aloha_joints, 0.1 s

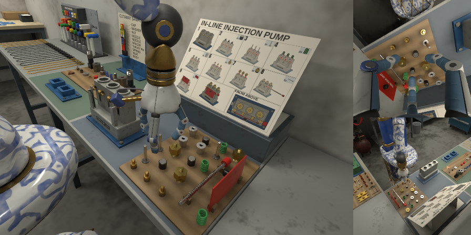R joints 9 13 -22 125 7 43 -69, 369 -174 931, 0 0 -100, 83 55 0, 63, tips 0 -38 147, 35 20 147, -35 20 147. Torso joints 512. Base. Camera 110 -453 1237, 63 56 -54, 69 -72 7
[0.156, 0.230, -0.391, 2.177, 0.123, 0.755, -1.211, 0.44, 0.000, -0.038, 0.147, 0.035, 0.020, 0.147, -0.035, 0.020, 0.147, 0.512, 0.000, 0.000, 0.000]

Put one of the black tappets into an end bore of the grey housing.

[0.148, 0.283, -0.386, 2.186, 0.161, 0.689, -1.148, 0.38, 0.000, -0.033, 0.147, 0.031, 0.017, 0.147, -0.031, 0.017, 0.147, 0.512, 0.000, 0.000, 0.000]
